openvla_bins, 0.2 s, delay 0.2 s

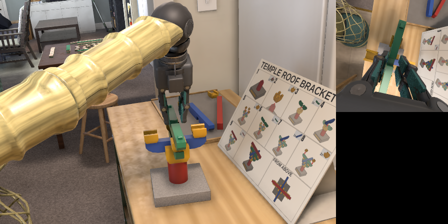R 15 -1 903, 3 76 64, 99 -11 8, 28. Camera 560, -7 -92 -38

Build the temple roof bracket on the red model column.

136 110 155 127 126 127 78
